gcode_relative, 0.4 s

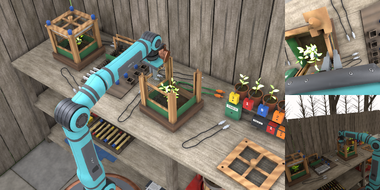R 587 25 1057, 0 0 -100, 7 100 0, 7. Base. Camera -481 -971 2298, 51 52 -69, 66 -75 -9

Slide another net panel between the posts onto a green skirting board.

G91 G1 X0.0 Y0.1 Z-0.1 A0.0 B0.0 C0.0 S19.0
